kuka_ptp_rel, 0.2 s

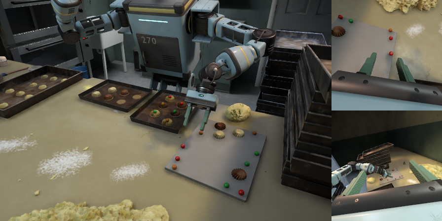R joints 93 35 -27 109 -80 59 -7, 470 -76 513, 27 96 -7, 96 -27 6, 110. L joints 95 70 -91 103 43 -42 -126, 600 411 84, 74 0 -67, -1 -100 -1, 52. Torso joints 463. Base. Camera 1246 623 546, -77 -39 -51, -44 90 -1

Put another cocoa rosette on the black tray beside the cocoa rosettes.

R: PTP_REL {A1 0.05, A2 -0.01, A3 -0.01, A4 0.02, A5 -0.02, A6 0.00, A7 0.05}
L: PTP_REL {A1 0.17, A2 -1.21, A3 0.71, A4 -8.17, A5 3.05, A6 1.50, A7 -2.43}
